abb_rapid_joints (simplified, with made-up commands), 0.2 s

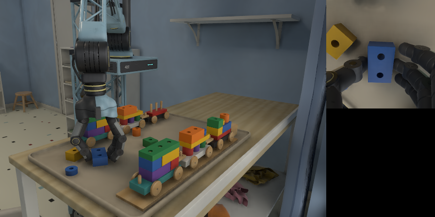R joints 55 55 8 81 -8 44 -99, 560 -604 36, 1 1 -100, 60 80 1, 37, tips 0 -32 177, 30 38 178, 0 28 180, -30 38 178. Torso joints 484. Base. Camera 1096 -1063 357, -54 80 -26, 82 57 2
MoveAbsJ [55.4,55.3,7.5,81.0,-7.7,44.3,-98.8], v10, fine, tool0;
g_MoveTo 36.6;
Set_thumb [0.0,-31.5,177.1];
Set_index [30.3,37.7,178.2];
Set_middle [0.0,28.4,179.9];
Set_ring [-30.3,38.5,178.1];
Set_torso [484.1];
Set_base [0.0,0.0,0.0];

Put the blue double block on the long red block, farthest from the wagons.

MoveAbsJ [55.4,54.8,7.6,81.1,-7.7,44.7,-98.8], v30, fine, tool0;
g_MoveTo 21.6;
Set_thumb [0.0,-22.8,174.4];
Set_index [30.3,38.2,178.3];
Set_middle [0.0,10.7,174.9];
Set_ring [-30.3,39.0,178.2];
